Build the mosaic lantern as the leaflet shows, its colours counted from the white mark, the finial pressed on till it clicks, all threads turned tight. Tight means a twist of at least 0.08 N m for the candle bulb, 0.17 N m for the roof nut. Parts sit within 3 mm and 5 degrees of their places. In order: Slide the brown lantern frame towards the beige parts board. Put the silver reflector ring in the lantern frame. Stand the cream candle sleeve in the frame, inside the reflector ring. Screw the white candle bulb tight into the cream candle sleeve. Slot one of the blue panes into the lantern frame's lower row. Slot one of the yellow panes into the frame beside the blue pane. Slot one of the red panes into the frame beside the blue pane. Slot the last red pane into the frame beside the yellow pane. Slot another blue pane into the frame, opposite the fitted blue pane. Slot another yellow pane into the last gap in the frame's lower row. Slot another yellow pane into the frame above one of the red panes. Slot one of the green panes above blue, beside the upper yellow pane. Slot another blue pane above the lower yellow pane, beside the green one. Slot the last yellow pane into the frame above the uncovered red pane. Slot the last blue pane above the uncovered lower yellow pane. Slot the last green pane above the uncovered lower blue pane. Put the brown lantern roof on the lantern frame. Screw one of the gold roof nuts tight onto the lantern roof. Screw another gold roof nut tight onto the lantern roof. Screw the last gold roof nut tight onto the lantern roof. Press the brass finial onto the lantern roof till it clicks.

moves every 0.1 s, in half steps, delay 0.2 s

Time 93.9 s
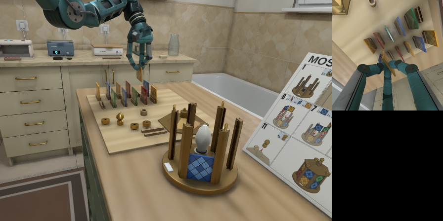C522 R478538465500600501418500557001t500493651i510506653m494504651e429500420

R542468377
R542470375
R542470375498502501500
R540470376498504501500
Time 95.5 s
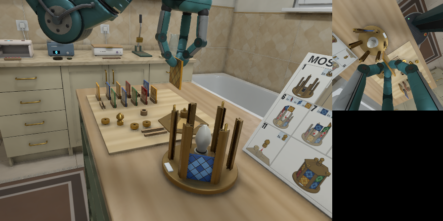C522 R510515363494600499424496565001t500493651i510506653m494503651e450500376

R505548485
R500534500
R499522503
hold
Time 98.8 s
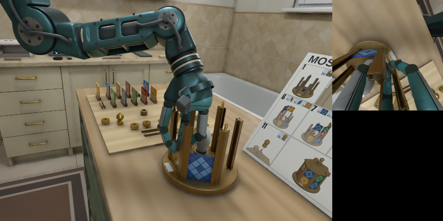C522 R512558355493600495425499566001t500493651i510506653m494503651e437508376

R500504500t500508496i484491490m512493492
Rt500500499i492496495m503498497
Rt500492501i502501498m493504500
Rt500489502i506503500m490506502
Rt500488502i506504500m489506502
Rt500493501i506503501
Rt500498500i502501500m497502500
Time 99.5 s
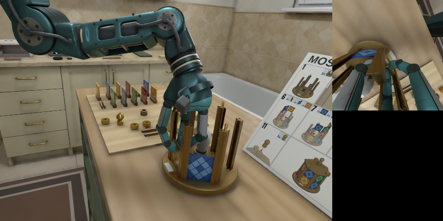C522 R512558355493600495425499566014t500484652i513508652m488507652e437508376

Rt500501500
R500486500m501500500
R500458500
R502428499
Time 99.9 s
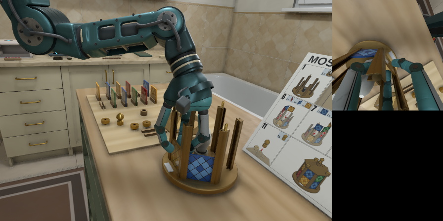C522 R512558355493600495425499566023t500480652i517510652m483510652e437508376

R502412499
R500406504
R497406510501496502500
R490422534501488502500
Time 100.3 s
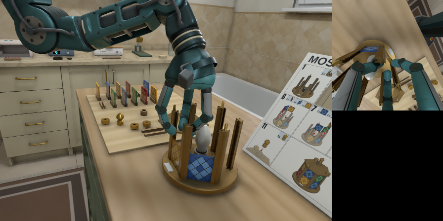C522 R512543355494600494425499566022t500481653i517510652m483510652e440506376

R478450574503476501500
R469482608504464500500
R463502626504458500500
R461516631504458500500
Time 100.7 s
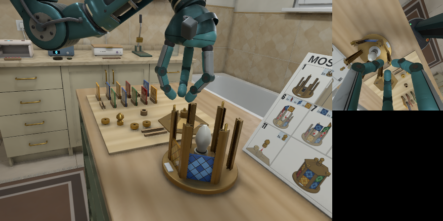C522 R509528365495600495418498557022t500481653i517510652m483510652e440506380

R462522628504458500500
R464524627504458500500
R464524627504458500500
R464524627506458500500
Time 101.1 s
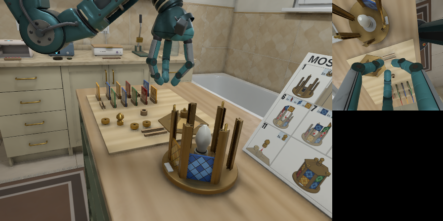C522 R501531392496600496404498529022t500481653i517510652m483510652e431510388

R462524628506458500500
R462526628504458500500
R462526628504458498500
R463528626506458498500
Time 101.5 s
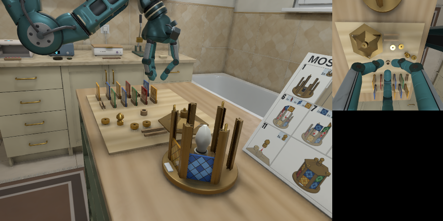C522 R493535419498600497400498499022t500481653i517510652m483510652e426511394

R465532625506458498500
R467546615504462498500
R471562598504468498500
R482574568504478498500
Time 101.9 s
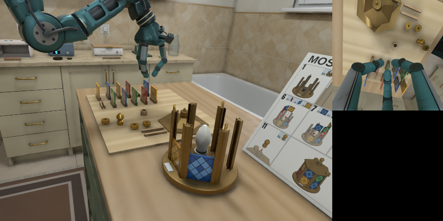C522 R486541445499600499405499470022t500481653i517510652m483510652e424510400

R494576533
R499564507502496499500
R501544497
R503524497
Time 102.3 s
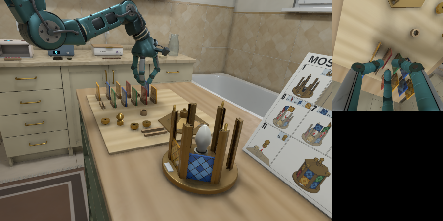C522 R482556457500600499410500457022t500481653i517510652m483510652e422510401

R502512499
hold
hold
hold
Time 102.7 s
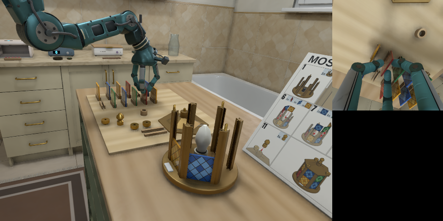C522 R483560456500600500410500457022t500481653i517510652m483510652e421510401

hold
Rt500505500i496498500m504498500
hold
Rt500505500i496498500m504498500
Rt500505500i496498500m504497500
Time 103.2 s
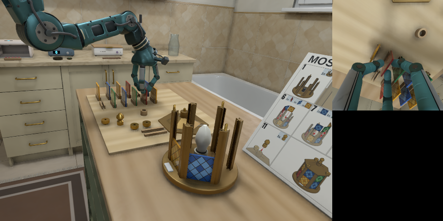C522 R483560456500600500410500457016t500484653i514508652m486508653e421510401

Rt500505500i496498500m504497500
Rt500505500i496498500m505497500
Rt500500499i495497500m501499500
hold
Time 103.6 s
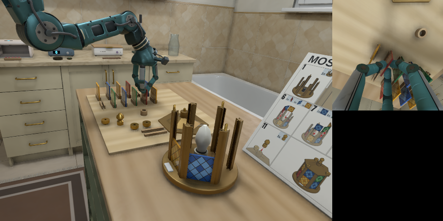C522 R483560456500600500410500457008t500488653i511506653m489506653e421510401

Rt500500499i494497499
Rt500506498i496498497m506497497
Rt500512495i491495493m512493493
Rt500516492i486492490m517490490
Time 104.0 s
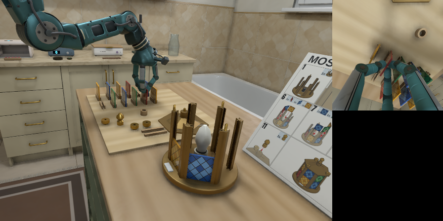C522 R483560456500600500410500457006t500487653i508505653m490506653e421510401

R500486500t500516492i486491490m515491491
R500458500t500515492i485492490m514492490
R508430488500504500500
R518416465500512500500
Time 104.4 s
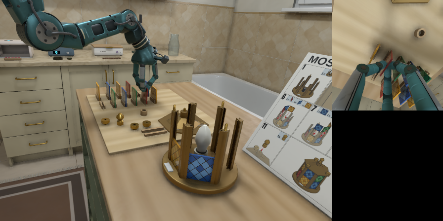C522 R483556456500600500410500457001t500488653i506504651m494504651e422510401

R534420434500520500500
R547436409498528501500
R555452393497534499500
R558460388497536499500
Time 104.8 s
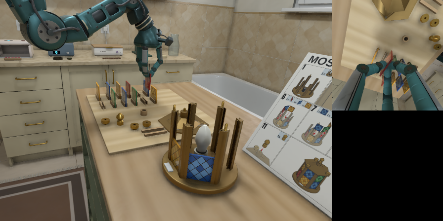C522 R489540444501600500405501469001t500488653i506504651m494504651e425510400

R559464385497536499500
R561466384497536499500
R559468385497536497500
R559468385498536496500
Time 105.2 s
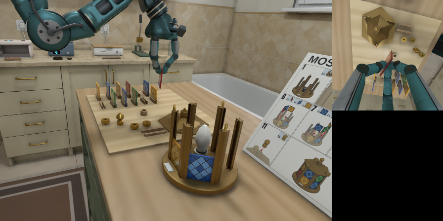C522 R501531421501600499400501494001t500488653i506504651m494504651e431509394

R561468384498536496500
R560470382497538499500
R560470382497538499500
R560468382498536496500
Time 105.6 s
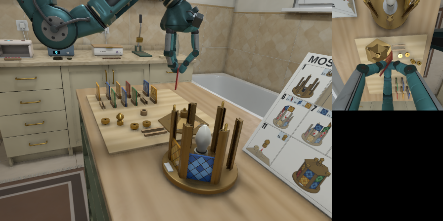C522 R513525396502600498402503520001t500488653i506504651m494504651e440505389

R560468382498536496500
R559470385498536496500
R559476385498536496500
R559486385498536496500
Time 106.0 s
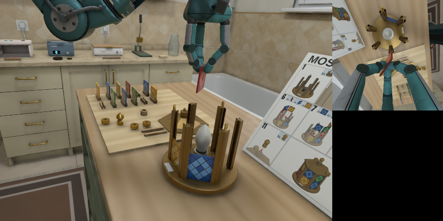C522 R525518372503600497411504545001t500488653i506504651m494504651e452499381

R548506402498532496500
R536534431498522496500
R519550462498512496500
R508548488
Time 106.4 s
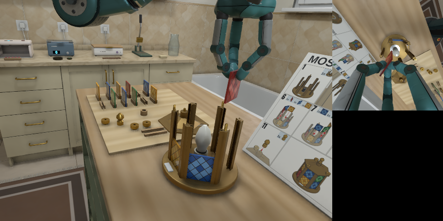C522 R535518352504600496423506564001t500488653i506504651m494504651e460492373

R500536500
R500520504m513492492
R499510503
R500506500
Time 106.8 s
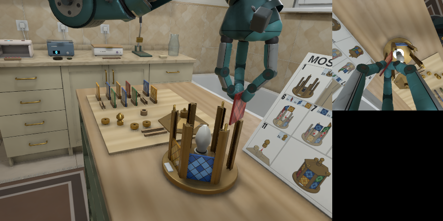C522 R536525350505600495424507565001t500488653i506504651m494504651e458493372

hold
hold
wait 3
R497502503502500499500
R495504504504498498500
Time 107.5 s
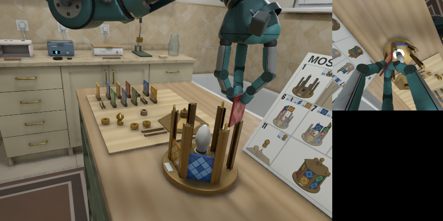C522 R536526350505600495424507565001t500488653i506504651m494504651e458494372

R495508504504498498500
R498512501
R501516502
R500516500
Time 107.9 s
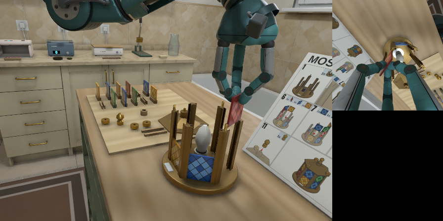C522 R535527351506600497424506564001t500488653i506504651m494504651e457495372

R500512500
hold
hold
hold
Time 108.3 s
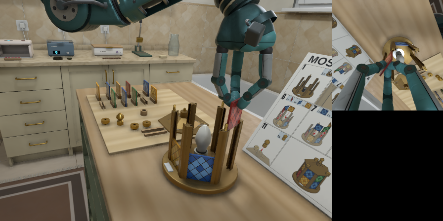C522 R535529351506600497424506564001t500488653i506504651m494504651e456495372

R501528502
R501554502
R500574500
R500576500
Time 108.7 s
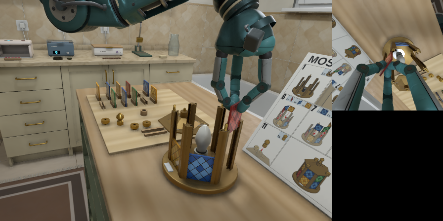C522 R535534351506600497424506564001t500488653i506504651m494504651e455496372

R500580500
R500578500
R500566500
R500552500
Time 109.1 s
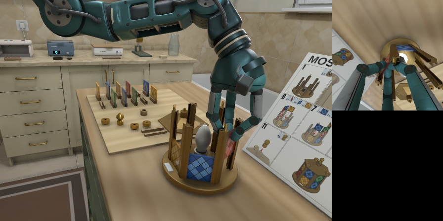C522 R535550351506600497424506564001t500488653i506504651m494504651e453498373

R500536500
R500522500
R500510500
hold
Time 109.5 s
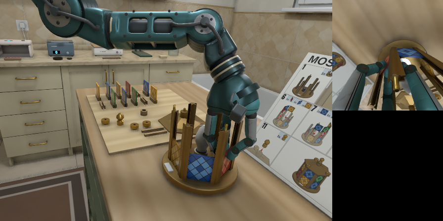C522 R535558351506600497424506564001t500488653i506504651m494504651e453498373

hold
Rt500508496i493496496m507496496
Rt500499500i499500500m501500500
Ri501500500m499500500
Rt500499500i501501500m499501500
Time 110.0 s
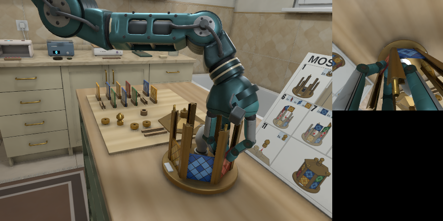C522 R535558351506600497424506564001t500488653i507504651m494504651e453498373

Rt500499499i502501499m498501499
Rt500498500i502501500m497501500
Rt500494499i508505500m492505500
Rm492505501
Rt500497500i506504501
